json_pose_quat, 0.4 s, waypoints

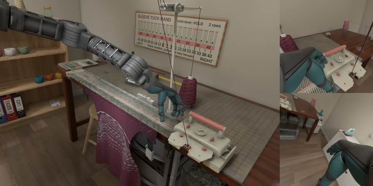R 369 -543 1006, 0 0 -100, 100 0 0, 96, tips 15 -12 123, 21 106 124, 4 106 125, -13 107 122. L 744 179 860, 29 -44 -85, -85 -53 -1, 64, tips 15 -2 126, 21 -87 125, 4 -76 125, -12 -76 121. Base. Camera 642 -410 1224, -3 90 -43, 100 7 6
{"right": {"position": [0.369, -0.543, 1.006], "rotation": [0.000, -0.707, -0.707, 0.000], "gripper": 0.096, "thumb": [0.015, -0.012, 0.123], "index": [0.021, 0.106, 0.124], "middle": [0.004, 0.106, 0.125], "ring": [-0.013, 0.107, 0.122]}, "left": {"position": [0.744, 0.179, 0.860], "rotation": [0.127, 0.841, -0.468, 0.240], "gripper": 0.064, "thumb": [0.015, -0.002, 0.126], "index": [0.021, -0.087, 0.125], "middle": [0.004, -0.076, 0.125], "ring": [-0.012, -0.076, 0.121]}, "base": [0.000, 0.000, 0.000]}

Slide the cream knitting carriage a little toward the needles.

{"left": {"position": [0.774, 0.203, 0.871], "rotation": [0.124, 0.864, -0.369, 0.320], "gripper": 0.050, "thumb": [0.015, -0.015, 0.125], "index": [0.021, -0.078, 0.125], "middle": [0.004, -0.078, 0.126], "ring": [-0.012, -0.079, 0.121]}}
